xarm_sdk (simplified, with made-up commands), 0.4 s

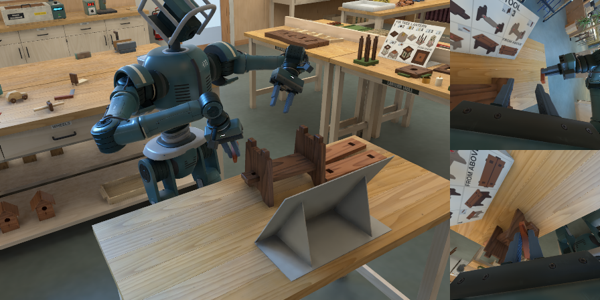R 448 -121 1120, 0 41 -91, -74 -61 -28, 15. L 460 94 1217, 26 -70 -66, -48 -69 55, 45. Base. Camera 1246 -897 1726, -65 60 -47, 70 72 -4
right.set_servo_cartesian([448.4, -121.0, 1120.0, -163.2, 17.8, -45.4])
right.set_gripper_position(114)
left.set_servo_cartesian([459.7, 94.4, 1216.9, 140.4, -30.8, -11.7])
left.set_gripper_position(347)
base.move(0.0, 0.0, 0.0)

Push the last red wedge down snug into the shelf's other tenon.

right.set_servo_cartesian([465.0, -108.7, 1166.4, -171.1, 29.8, -73.2])
right.set_gripper_position(8)
left.set_servo_cartesian([447.4, 30.1, 1241.0, 127.5, -20.9, 11.1])
base.move(-0.1, 0.2, 0.0)
